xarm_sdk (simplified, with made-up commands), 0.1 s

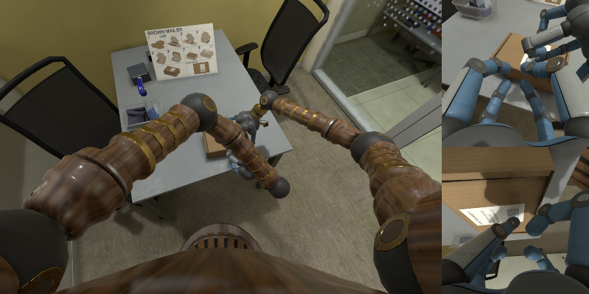R 641 -64 103, -15 51 -85, -80 44 41, 16, tips 0 -2 180, 34 0 132, 0 34 132, -34 0 133. L 524 -64 155, 72 54 -44, 67 -38 64, 32, tips 0 26 178, 25 0 178, 0 -25 178, -26 0 179. Base. Head 0 62. Camera 103 -3 1005, 47 0 -88, 0 -100 0
right.set_servo_cartesian([640.9, -64.2, 103.4, 154.1, 19.8, -128.3])
right.set_gripper_position(70)
right.move_thumb(0.0, -1.6, 179.8)
right.move_index(34.2, -0.1, 132.3)
right.move_middle(0.1, 34.1, 131.9)
right.move_ring(-33.9, -0.1, 132.5)
left.set_servo_cartesian([524.2, -64.3, 155.1, 124.7, -39.3, 103.1])
left.set_gripper_position(140)
left.move_thumb(0.0, 26.4, 178.4)
left.move_index(25.4, 0.4, 178.1)
left.move_middle(0.0, -25.3, 178.4)
left.move_ring(-25.7, 0.0, 178.7)
base.move(0.0, 0.0, 0.0)
head.move(0.1, 61.6)

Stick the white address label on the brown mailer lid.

right.set_servo_cartesian([636.3, -63.0, 106.4, 154.0, 19.7, -128.2])
right.set_gripper_position(69)
right.move_thumb(0.0, -1.0, 179.3)
right.move_index(34.2, -0.1, 132.2)
right.move_middle(0.1, 34.0, 131.9)
right.move_ring(-34.4, -0.9, 132.2)
left.set_servo_cartesian([514.7, -41.1, 168.9, 124.8, -39.5, 103.3])
left.set_gripper_position(219)
left.move_thumb(0.0, 35.0, 178.5)
left.move_index(34.3, 0.4, 178.9)
left.move_middle(0.0, -34.9, 178.6)
left.move_ring(-34.6, 0.0, 178.9)
base.move(0.2, -0.1, 0.0)
